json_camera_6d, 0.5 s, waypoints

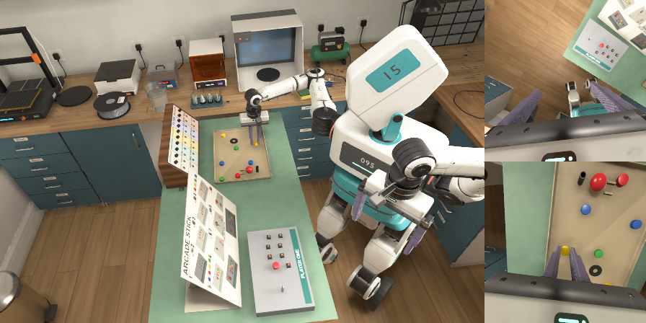R 64 -97 1609, 7 70 71, -99 11 -1, 23. L 345 172 815, 7 69 72, -70 -48 53, 128. Base. Camera 1951, -7 -69 -72
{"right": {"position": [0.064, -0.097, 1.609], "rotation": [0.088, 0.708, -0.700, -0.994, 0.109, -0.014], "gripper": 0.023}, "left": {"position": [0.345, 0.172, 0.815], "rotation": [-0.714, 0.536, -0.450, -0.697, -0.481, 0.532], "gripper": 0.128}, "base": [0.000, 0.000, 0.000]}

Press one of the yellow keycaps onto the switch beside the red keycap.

{"right": {"position": [0.066, -0.061, 1.506], "rotation": [0.089, 0.714, -0.695, -0.994, 0.109, -0.015], "gripper": 0.000}, "left": {"position": [0.345, 0.172, 0.815], "rotation": [-0.714, 0.536, -0.450, -0.697, -0.481, 0.532], "gripper": 0.128}, "base": [0.000, 0.000, 0.000]}
